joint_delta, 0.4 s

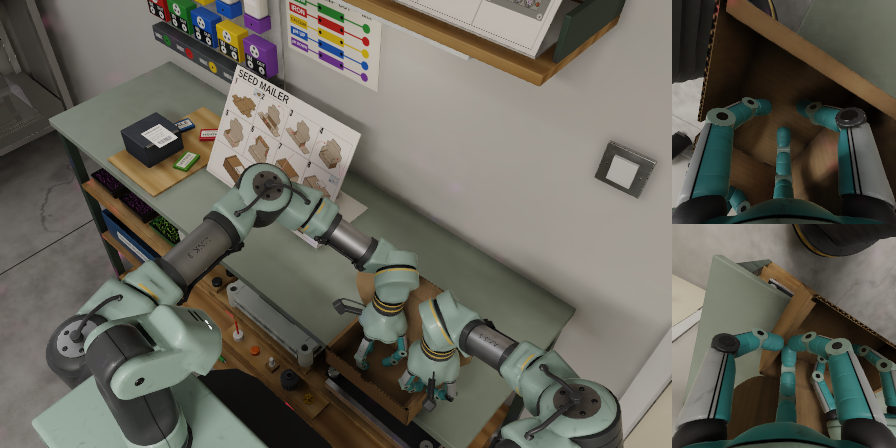R joints 100 24 -115 104 -107 77 145, 470 -84 61, 1 4 -100, -2 100 4, 7, tips 0 -9 135, 6 11 141, -6 11 141. L joints 97 11 -123 84 -88 76 101, 474 46 20, -19 0 -98, 50 86 -10, 34, tips 0 25 146, 22 -12 146, -22 -13 147. Torso joints 330. Base. Camera -66 -347 1106, 51 47 -72, 68 -73 0

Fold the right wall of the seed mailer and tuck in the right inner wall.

R442617580532568386436493t500503503i490487491m510487491 L493502497495501500494510t500511503i500500500m496498502 B500500500
